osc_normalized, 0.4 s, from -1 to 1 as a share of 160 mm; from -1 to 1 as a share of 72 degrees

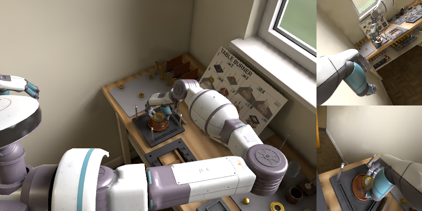R 594 -370 75, 1 1 -100, 47 88 2, 46, tips 21 24 153, 34 90 154, 9 90 154. L 501 170 257, 1 0 -100, -49 87 0, 58, tips 21 -19 153, 30 -97 154, 6 -97 155. Base. Camera -247 -382 1100, 66 1 -75, 1 -100 0

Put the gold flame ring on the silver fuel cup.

[0.002, 0.006, 0.000, -0.003, 0.002, 0.000, 0.26, -0.013, -0.162, 0.034, 0.011, 0.093, 0.019, 0.005, 0.079, 0.024, 0.000, 0.000, 0.000, 0.000, 0.000, 0.000, 0.03, 0.000, 0.000, 0.000, 0.000, 0.000, 0.000, 0.000, 0.000, 0.000, 0.000, 0.000, 0.000]
